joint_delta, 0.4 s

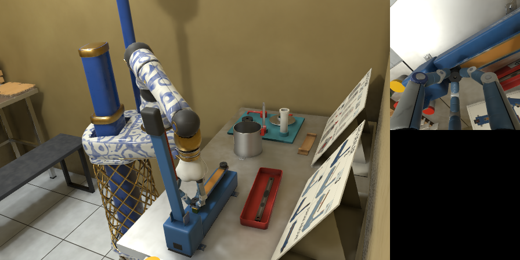R joints 82 48 28 75 -24 62 -61, 299 -510 904, 0 -1 -100, 98 19 0, 21, tips 0 -18 146, 17 9 146, -16 9 146. Torso joints 512. Base. Camera 476 -1286 1533, -17 88 -45, 98 15 -10

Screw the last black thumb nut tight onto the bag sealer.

R431480381499596483969485t500511495i485493493m515491492 B500500500
